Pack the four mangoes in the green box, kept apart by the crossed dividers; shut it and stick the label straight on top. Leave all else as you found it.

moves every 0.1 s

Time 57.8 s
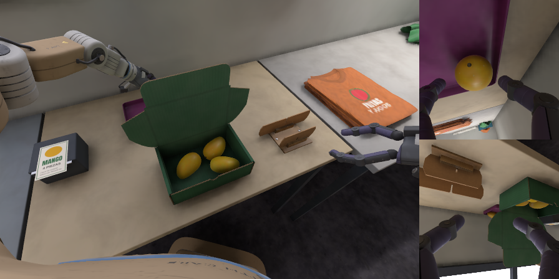C553 R580589313440562551435500424064t500460646i500540647e639518229 L454618401547577543458476588069t500520646i500434647e412545315 E513552

L511514507
L508514506
L507511505501500500500
L504505502
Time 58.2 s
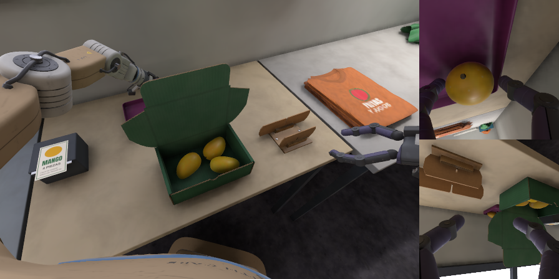C553 R580589313440562551435500424064t500460646i500540647e639518228 L457623404547577543458476588069t500520646i500434647e424551317 E513552

hold
hold
hold
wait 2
L499498496
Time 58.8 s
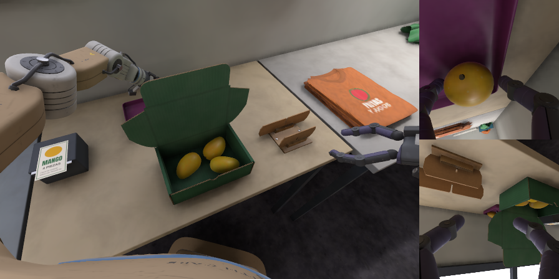C553 R580589313440562551435500424064t500460646i500540647e638518229 L458624404547576544458476588069t500520646i500434647e426552317 E513552

Li500500499
hold
hold
Li500499500
Lt500497501i500508501
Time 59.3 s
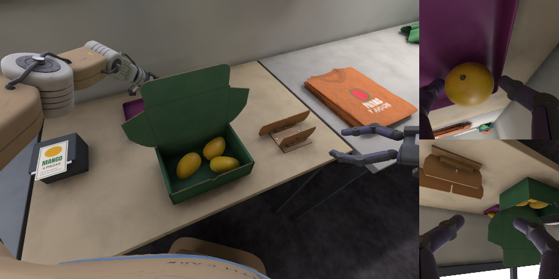C553 R580589313440562551435500424064t500460646i500540647e639518229 L457624404547576544458476587069t500520646i500434646e425552317 E513552

Lt500489496i500514503
Lt500489495i500514502
Lt500489495i500514501
L500498496t500489495i500514501
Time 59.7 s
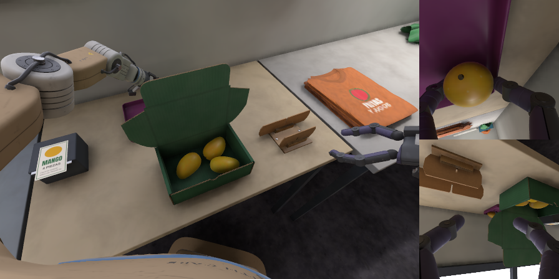C553 R580589313440562551435500424064t500460646i500540647e639518228 L457624404547576544458476587049t500511643i500446648e425552317 E513552

Lt500489495i500514501
Li500514501
Lt500491495i500515501
hold
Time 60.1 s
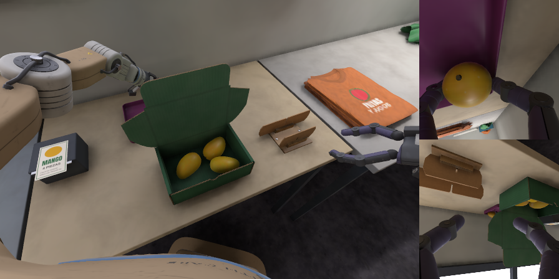C553 R580589313440562551435500424064t500460646i500540647e639518228 L458624404547576544458476587046t500509642i500446648e424552317 E513552

hold
L499489496
L498478495
L497465493
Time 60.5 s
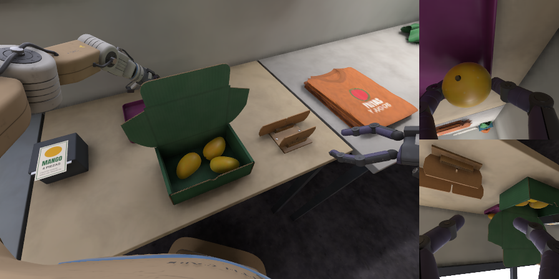C553 R580589313440562551435500424064t500460646i500540647e639518228 L457618403547576544458475587046t500508642i500446648e420548316 E513552

L495459490
L490460479498501500500
L484470467496503501500
L479480458494504501500
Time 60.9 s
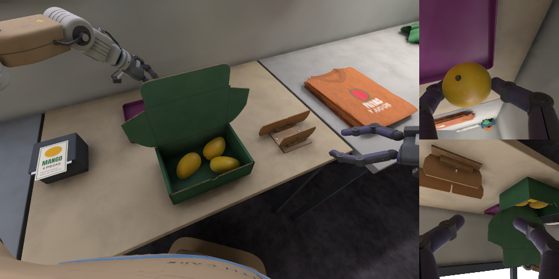C553 R580589313440562551435500424064t500460646i500540647e639518228 L453605396547578542459477588046t500508642i500446648e405537313 E513552

L476490452493504501500
L475495450493504501500
L475496450493504501500
L476496450493504501500e471493475
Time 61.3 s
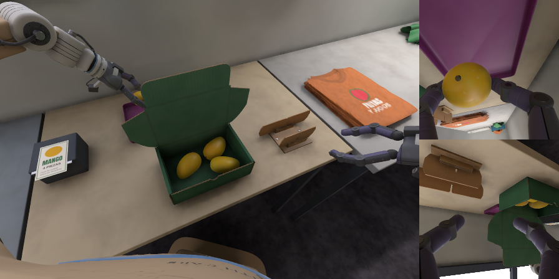C553 R580589313440562551435500424064t500460646i500540647e639518229 L442602373547582532465485592046t500508642i500446648e387534302 E513552

L476495450492504501500
L476496450492504501500
L476496449493504501500
L478496448493505502500
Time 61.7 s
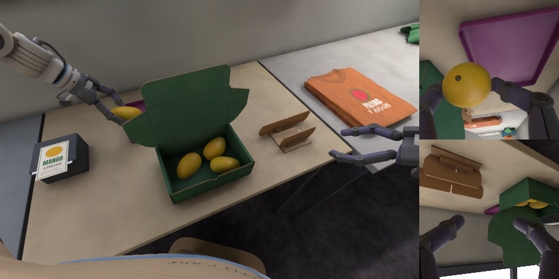C553 R580589313440562551435500424064t500460646i500540647e639518229 L433601354547585523469492595046t500508642i500446648e375533290 E513552

L482496448492505502500
L490496447491504501500
L499496447491504501500
L509497447492505502500
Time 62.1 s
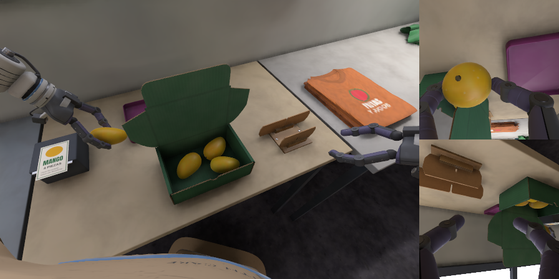C553 R580589313440562551435500424064t500460646i500540647e639518229 L429600329546588510476502597046t500508642i500446648e368534278 E513552

L518497449492505502500
L526497451492504501500
L533498455493504501500
L540498461496506501500
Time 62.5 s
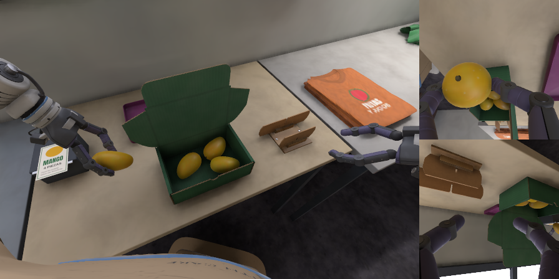C553 R580589313440562551435500424064t500460646i500540647e639518230 L441599310543590500482509598046t500508642i500446648e367535277 E513552

L543498469499507500500e514489525
L540497482501506499500
L532497493503505499500
L529498498505505499500
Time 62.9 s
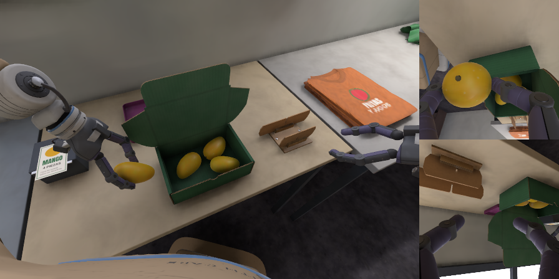C553 R580589313440562551435500424064t500460646i500540647e639518229 L456598304543590500490505599046t500508642i500446648e373530287 E513552

L529498499505506498500e522473521
L531498501506506498500e529454520
L530497505508505498500e533460519
L531498506509505498500e533478521
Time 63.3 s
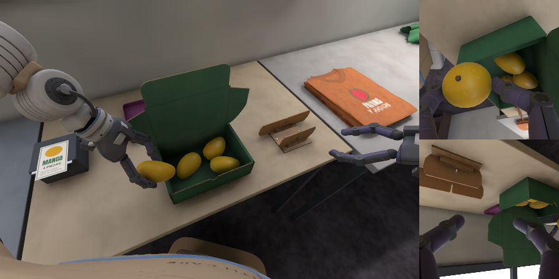C553 R580589313440562551435500424064t500460646i500540647e639518229 L469598305545589505498495600046t500508642i500446648e385516297 E513552

L537498507511507498500
L542498508512508498500
L538498507510507498500
L528498504507505498500
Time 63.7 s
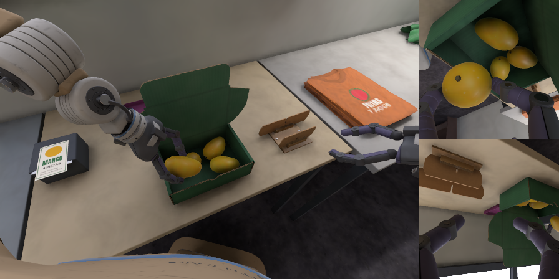C553 R580589313440562551435500424064t500460646i500540647e638518229 L485598309548587513508480598046t500508642i500446648e402512307 E513552

L515497502505503498500
L504498500502501499500
hold
hold
hold
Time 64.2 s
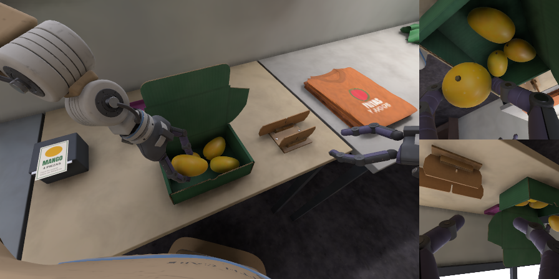C553 R580589313440562551435500424064t500460646i500540647e638518229 L488598309549586515510477597046t500508642i500446648e406512308 E513552

hold
L499498500
L499499501
L499499501
hold
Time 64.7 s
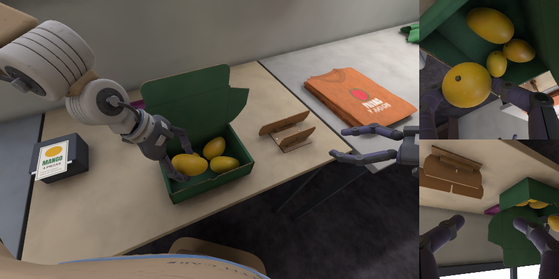C553 R580589313440562551435500424064t500460646i500540647e638518229 L488598310549586515510477597046t500508642i500446648e406512309 E513552

hold
L498506501
L497515504
L497523505e500518506
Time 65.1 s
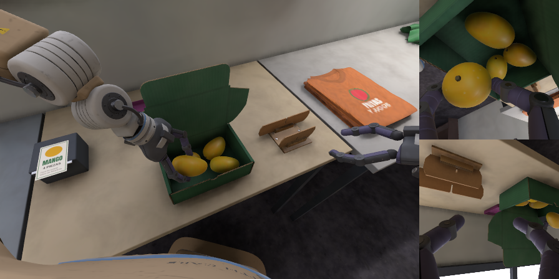C553 R580589313440562551435500424064t500460646i500540647e638518229 L488603311549586515510478597046t500508642i500446648e405515310 E513552

L496528504
L497529503
L498528501
L498527499
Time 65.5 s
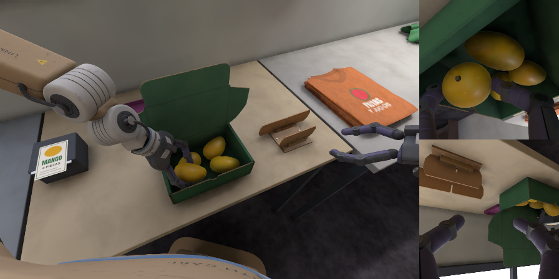C553 R580588313440562551435500424064t500460646i500540647e638518229 L487615312549586515510478597046t500508642i500446648e406525312 E513552

L499524499
L499519499e498522502
L499513500e496519501
L499506499500499500500
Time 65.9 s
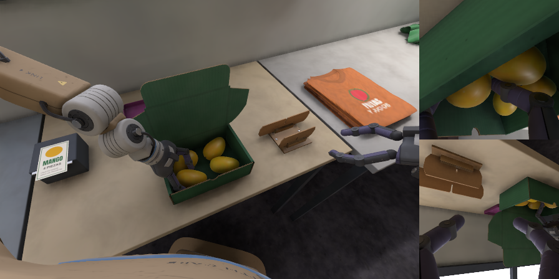C553 R580589313440562551435500424064t500460646i500540647e638518229 L487624313549586515510478597046t500508642i500446648e405534313 E513552

hold
L499499499
hold
Lt500505500i500498500
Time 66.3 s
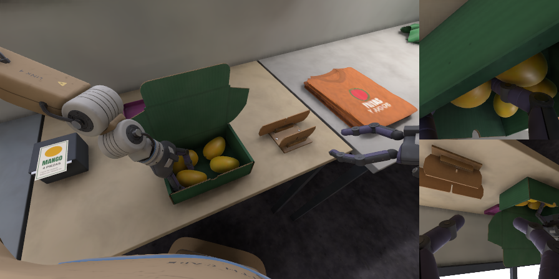C553 R580589313440562551435500424064t500460646i500540647e638518229 L487624312549586515509478597046t500508642i500446648e405535313 E513552

Lt500503499i500496500
Lt500503499i500495500
Lt500504499
Lt500505500i500499500
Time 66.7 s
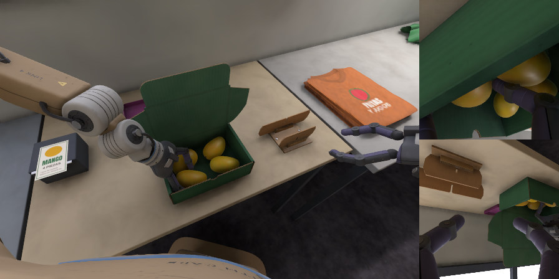C553 R580589313440562551435500424064t500460646i500540647e638518229 L487624312549586515509478597055t500513640i500441648e405535313 E513552

Lt500506501i500502500
Lt500505502i500503500
Lt500503502
Lt500499502i500504500
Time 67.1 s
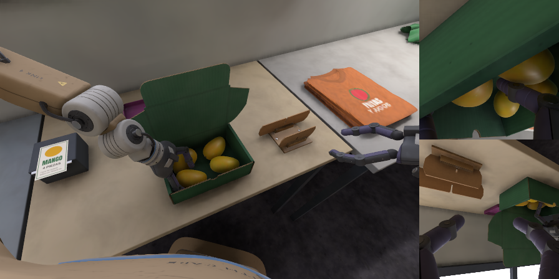C553 R580589313440562551435500424064t500460646i500540647e638518229 L487624312549586515509478597058t500517642i500443648e405535313 E513552

Lt500497502i500505500
Lt500496501i500506500
Lt500497499
Lt500499498
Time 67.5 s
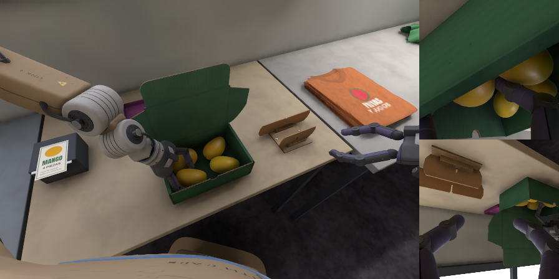C553 R580589313440562551435500424064t500460646i500540647e638518229 L487624312549586515509478597051t500514643i500446648e405535313 E513552

L499497499t500502499i500502501
L499490499t500502499i500500501
L498480500t500502498i500498501
L497469499t500500499i500496500
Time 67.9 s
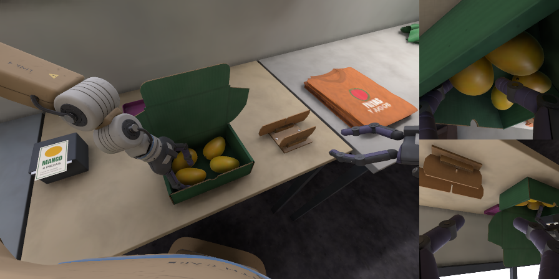C553 R580589313440562551435500424064t500460646i500540647e638518229 L486618313549586515509478597055t500516641i500445649e405532313 E513552

L496462497t500499500
L494465496t500500502i500498499
L496480497t500501503
L498493498500500499500t500502503i500500499
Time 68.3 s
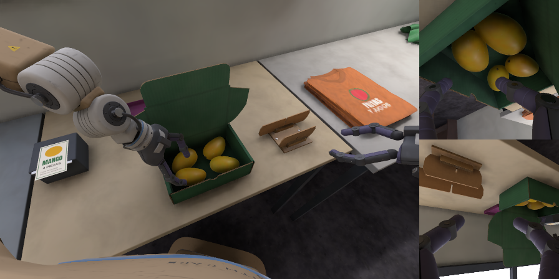C553 R580589313440562551435500424064t500460646i500540647e638518229 L485607312549586515509477597057t500517643i500443648e402523310 E513552

Lt500503503i500500499
L499500499t500503502
hold
L499498499 B500499501
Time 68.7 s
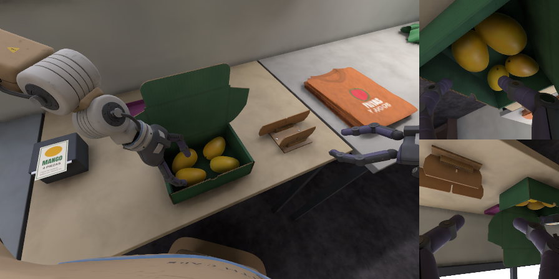C553 R580589313440562551435500424064t500460646i500540647e638518229 L485607312549586515509477597060t500520646i500443647e401523310 E513552

L499498499 B499495509
B497487521
B496478534
B495470545
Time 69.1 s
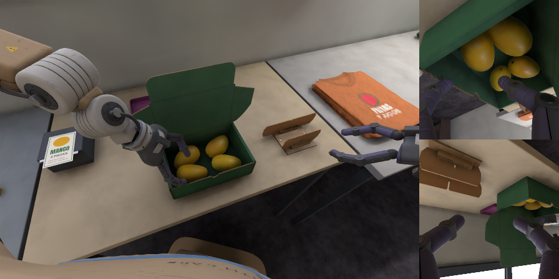C553 R580588313440562551435500424064t500460646i500540647e638518227 L485607312550585516509477597058t500520646i500446647e402523312 E513552

Li500498499 B494464555
Li500492498 B493458565
Li500486497 B493454571
Li500486497 B493451575
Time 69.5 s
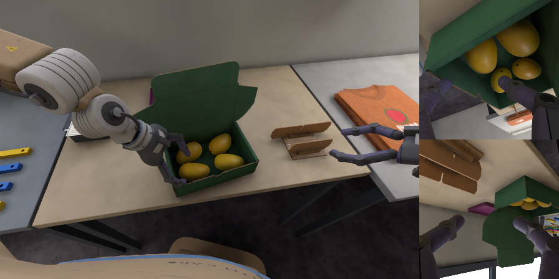C553 R580588313440562551435500424064t500460646i500540647e636518226 L485607312550585515509477597062t500520646i500441646e402523314 E513552

Li500488497 B493450577
Li500493499 B493452575
Li500503502 B493453573
Li500506502 B494456567
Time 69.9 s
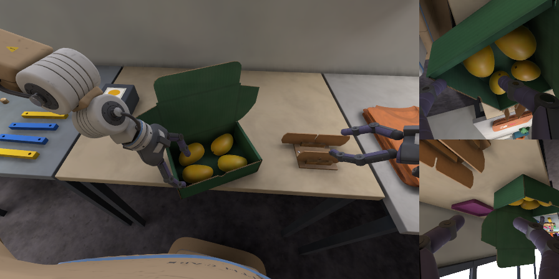C553 R580589313440562551435500424064t500460646i500540647e636518227 L485607312549586515509477597066t500520646i500438646e401523313 E513552

Li500505502 B494461560
Li500502501 B494467550
Li500501501 B495475539
Li500500501 B497483527
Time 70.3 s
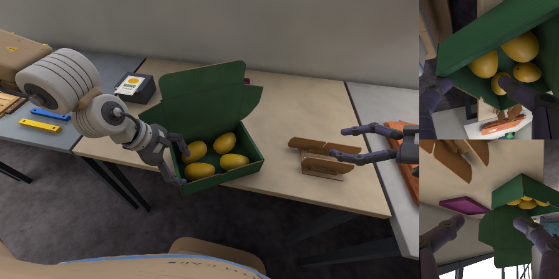C553 R579589313440562551435500424064t500460646i500540647e637518229 L484607312549586516509477597058t500520646i500445648e400523311 E513552

Li500500501 B499492513
hold
hold
hold
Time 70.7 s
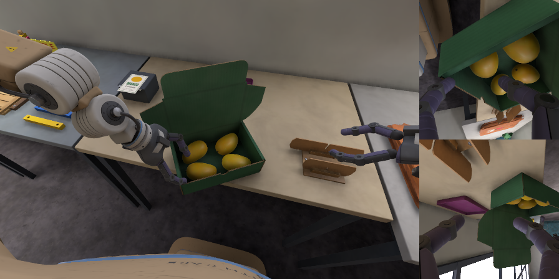C553 R580589313440562551435500424064t500460646i500540647e639518229 L485607312549586515509478597057t500520646i500447649e401523309 E513552

hold
hold
hold
hold
L500493498
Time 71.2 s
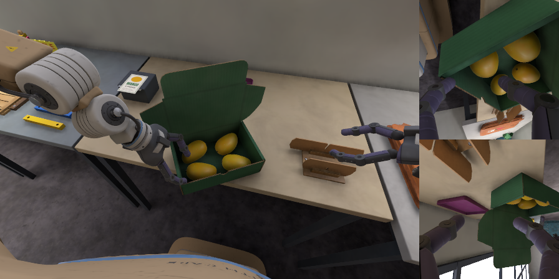C553 R580589313440562551435500424064t500460646i500540647e639518229 L485607312549586515509477597057t500520646i500447649e401523310 E513552

L502488497
L505488494
L508492491500501500500
L510498489500502500500
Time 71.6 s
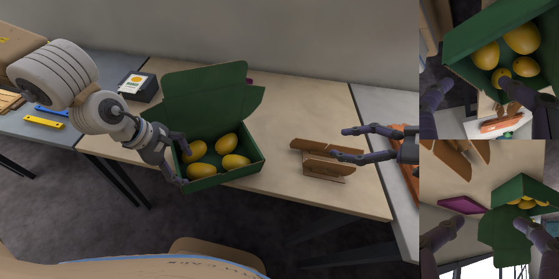C553 R580589313440562551435500424064t500460646i500540647e638518229 L487603309549586515509477597059t500520646i500445648e404519310 E513552

L511503489500503500500
L510508492
L508513496
L505517499
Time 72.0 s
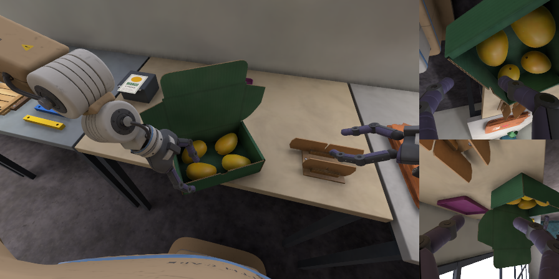C553 R580589313440562551435500424064t500460646i500540647e638518229 L491607306549586514512478597059t500520646i500444648e410522313 E513552

L503516502
L500511506
L498506510
L496502513500502499500
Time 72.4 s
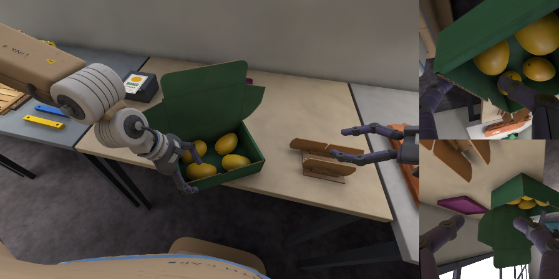C553 R580589313440562551435500424064t500460646i500540647e638518229 L492612308550586514512478597059t500520646i500444648e410527314 E513552

L495500514500503499500
L495498516500504500500e490498496
L496498517501504500500i500502500e493496497
L496498517501504500500i500504501
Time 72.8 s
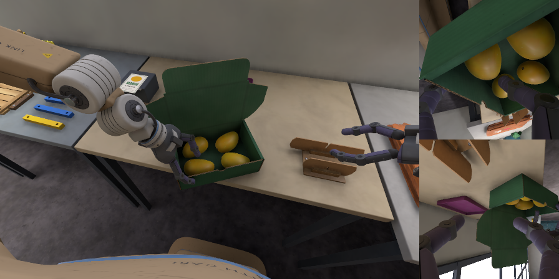C553 R580588313440562551435500424064t500460646i500540647e638518229 L491612316551586511517478596062t500520646i500442648e406527313 E513552

L496499518500505500500
L497499518500505500500
L497499518500504500500
L497499518501504500500
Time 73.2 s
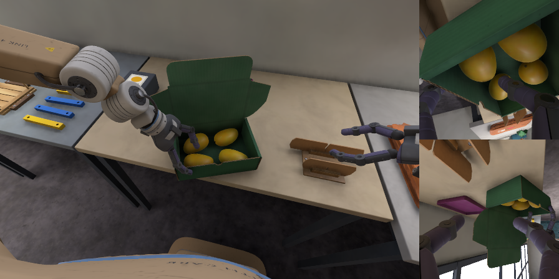C553 R580588313440562551435500424064t500460646i500540647e638518229 L489612323551586507524478595063t500520646i500440648e404527312 E513552

L498498517501504500500
L499498518501504500500
L499499518500505500500
L499499518500505500500
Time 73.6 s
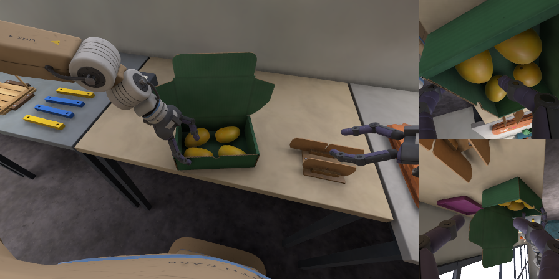C553 R580588313440562551435500424064t500460646i500540647e638518229 L489612331551586504530478593063t500520646i500440648e405528313 E513552

L499499517500504499500
L500499516501504499500
L500499515501504500500
L500499510
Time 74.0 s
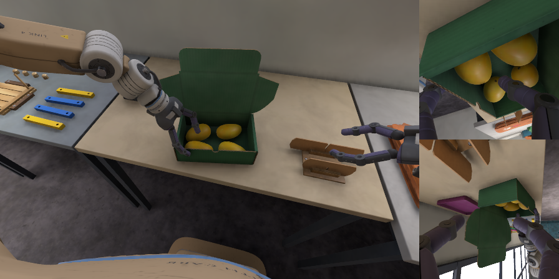C553 R580588313440562551435500424064t500460646i500540647e639518229 L489612338552586500536478590063t500520646i500440648e408528314 E513552

hold
hold
hold
hold
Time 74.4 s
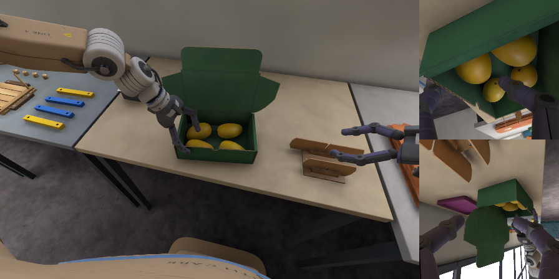C553 R580588313440562551435500424064t500460646i500540647e638518229 L489612339552586500537478590063t500520646i500441648e408528314 E513552

hold
hold
hold
hold
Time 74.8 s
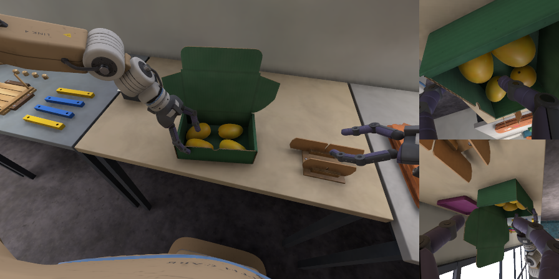C553 R580588313440562551435500424064t500460646i500540647e638518229 L489612339552586500537478590062t500520646i500441648e408528314 E513552

hold
hold
Li500505502
hold
R500498499
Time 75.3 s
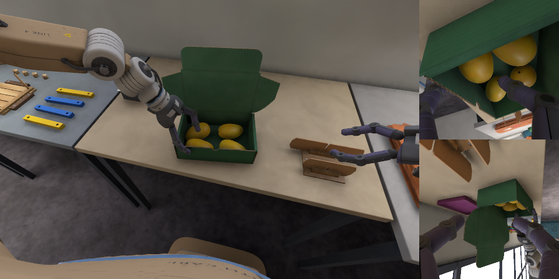C553 R580588313440562551435500424064t500460646i500540647e638518229 L489612339552586500537478590062t500520646i500441649e408528314 E513552

R503498499
R509499499500501499500
R515499498500502498500
R521498498501503497500e501497491
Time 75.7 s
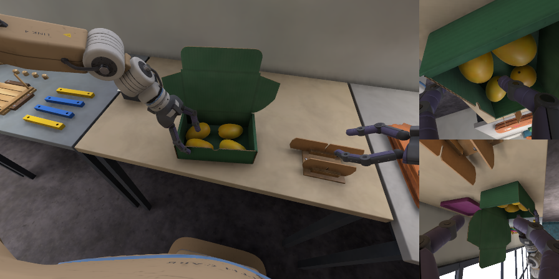C553 R584588313442563552434501425064t500460646i500540647e639518227 L489612339552586500537478590062t500520646i500441649e408528314 E513552

R526498497501504497500e501496489
R531498495501505497500e501498486 Li500505501
R534499493500505497500e502501484
R536499492500505497500e502503483
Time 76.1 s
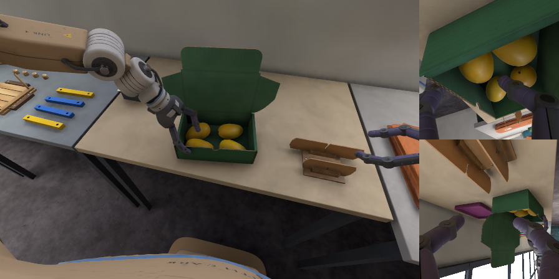C553 R595588312447564556430504429064t500460646i500540647e640518220 L489612339552586500537478590062t500520646i500441649e408528314 E513552

R537500490500505498500e502505482
R536501487500505500500e502508480
R533503485500505501500e502511481
R530506484500505502500e502514482
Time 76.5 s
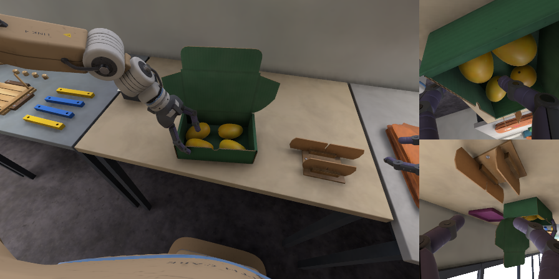C553 R613590307452564560424505435064t500460646i500540647e641522211 L489612339552586500537478590062t500520646i500441649e408528314 E513552

R525508484500504503500e502517484
R518510484500502505500e502521486
R511512486500500506500e502523491
R503514488500498507500e502527495
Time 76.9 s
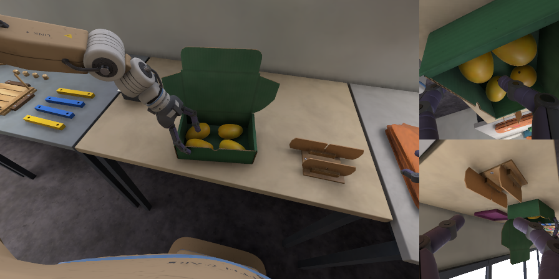C553 R621594302451561562422500438064t500460646i500540647e642530205 L489613339552586500537478590062t500520646i500441649e408528314 E513552

R496515491501496508500e501529500 Li500505501
R488514495501494508500
R483512499501492508500e502528512
R478510502501490508500e501526518
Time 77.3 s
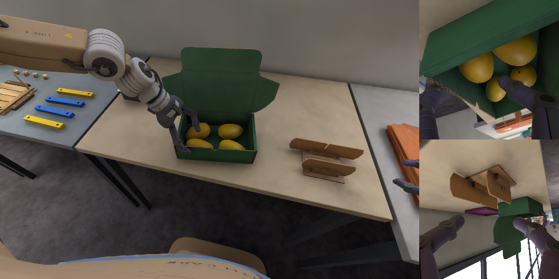C553 R618601299438553558428491431064t500460646i500540647e642542206 L489613339552586500537478590062t500520646i500441649e408528314 E513552

R475507506502489507500e501522523
R474505508502488506500e499517527
R475503509501487504500e498511531
R477500509501487501500e498505532
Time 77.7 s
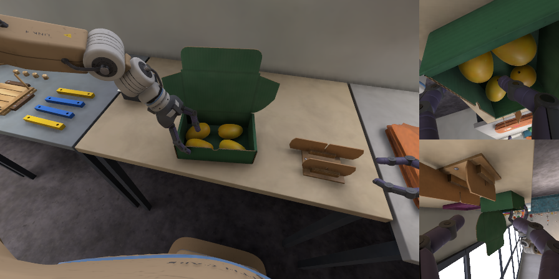C553 R607604302424545547442487419064t500460646i500540647e642549217 L489612339552586500537478590062t500520646i500441649e408528314 E513552

R479498510501487499500e496502533
R482496510501487497500e496496535 L499498499
R486495510501488495500e496490534
R491492509501489494500e495486531 Li500505501
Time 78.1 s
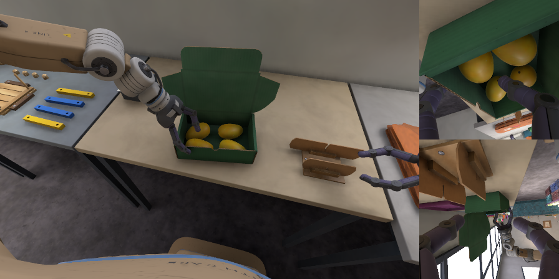C553 R600603306418547533458489410064t500460646i500540647e640547230 L489612339552586500537478590062t500520646i500442649e408528314 E513552

R496490508500490493500e493484530
R499488507500491492500e492481527
R502487507501493492500e493480522
R505486506501494492500e493479520
